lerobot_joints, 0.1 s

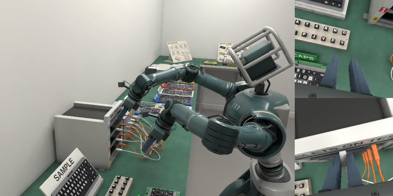R joints 112 1 -108 61 -89 70 -119, 630 22 1042, 51 0 -86, 0 -100 0, 11. L joints 124 57 -115 125 -101 71 -111, 466 220 1007, 50 0 -87, 0 -100 0, 20. Torso joints 341. Base. Camera 279 1192 1544, 18 -93 -31, -98 -20 4
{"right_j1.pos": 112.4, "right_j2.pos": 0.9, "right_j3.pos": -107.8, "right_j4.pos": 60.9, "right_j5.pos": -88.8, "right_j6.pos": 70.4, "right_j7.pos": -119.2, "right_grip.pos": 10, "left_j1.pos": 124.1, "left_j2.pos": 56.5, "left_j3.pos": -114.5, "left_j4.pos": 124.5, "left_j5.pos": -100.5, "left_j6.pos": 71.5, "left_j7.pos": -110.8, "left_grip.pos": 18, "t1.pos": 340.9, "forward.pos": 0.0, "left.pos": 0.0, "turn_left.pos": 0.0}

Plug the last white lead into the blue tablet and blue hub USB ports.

{"right_j1.pos": 112.3, "right_j2.pos": 0.9, "right_j3.pos": -107.6, "right_j4.pos": 60.8, "right_j5.pos": -88.3, "right_j6.pos": 70.6, "right_j7.pos": -119.9, "right_grip.pos": 24, "left_j1.pos": 124.1, "left_j2.pos": 56.5, "left_j3.pos": -114.5, "left_j4.pos": 124.5, "left_j5.pos": -100.5, "left_j6.pos": 71.5, "left_j7.pos": -110.8, "left_grip.pos": 18, "t1.pos": 340.9, "forward.pos": -0.2, "left.pos": 0.0, "turn_left.pos": 0.0}
